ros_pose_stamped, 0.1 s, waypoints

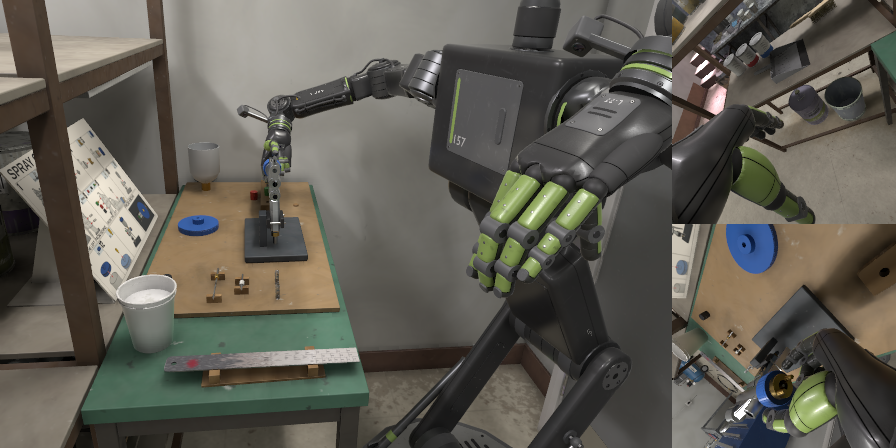R 320 -470 176, 23 97 1, 19 -4 -98, 34, tips 14 12 124, 15 80 126, 6 44 70, -10 41 62, -22 40 55. L 332 385 352, 0 0 -100, -100 0 0, 96, tips 15 12 123, 21 -106 124, 4 -106 125, -13 -107 122, -28 -104 102. Base. Camera 637 653 534, -37 -84 -40, -92 39 4
right_pose: {position: {x: 0.3196, y: -0.4700, z: 0.1759}, orientation: {x: -0.705, y: 0.013, z: -0.153, w: 0.692}}
right_gripper: {position: 0.0345}
right_thumb: {thumb_x: 0.0143, thumb_y: 0.0123, thumb_z: 0.1243}
right_index: {index_x: 0.0149, index_y: 0.0800, index_z: 0.1256}
right_middle: {middle_x: 0.0065, middle_y: 0.0435, middle_z: 0.0702}
right_ring: {ring_x: -0.0101, ring_y: 0.0408, ring_z: 0.0616}
right_little: {little_x: -0.0219, little_y: 0.0398, little_z: 0.0553}
left_pose: {position: {x: 0.3324, y: 0.3850, z: 0.3522}, orientation: {x: 0.707, y: -0.707, z: 0.000, w: 0.000}}
left_gripper: {position: 0.0960}
left_thumb: {thumb_x: 0.0150, thumb_y: 0.0120, thumb_z: 0.1231}
left_index: {index_x: 0.0211, index_y: -0.1056, index_z: 0.1242}
left_middle: {middle_x: 0.0039, middle_y: -0.1062, middle_z: 0.1253}
left_ring: {ring_x: -0.0126, ring_y: -0.1069, ring_z: 0.1215}
left_little: {little_x: -0.0281, little_y: -0.1044, little_z: 0.1022}
base: {forward: 0.0000, left: 0.0000, turn_left: 0.000}

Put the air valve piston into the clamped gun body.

right_pose: {position: {x: 0.3166, y: -0.4854, z: 0.1761}, orientation: {x: -0.703, y: 0.014, z: -0.147, w: 0.695}}
right_gripper: {position: 0.0335}
right_thumb: {thumb_x: 0.0147, thumb_y: 0.0135, thumb_z: 0.1244}
right_index: {index_x: 0.0148, index_y: 0.0791, index_z: 0.1256}
right_middle: {middle_x: 0.0065, middle_y: 0.0437, middle_z: 0.0734}
right_ring: {ring_x: -0.0102, ring_y: 0.0405, ring_z: 0.0636}
right_little: {little_x: -0.0217, little_y: 0.0397, little_z: 0.0570}
left_pose: {position: {x: 0.3326, y: 0.3850, z: 0.3521}, orientation: {x: 0.707, y: -0.707, z: 0.000, w: 0.001}}
base: {forward: 0.0000, left: 0.0008, turn_left: 0.000}
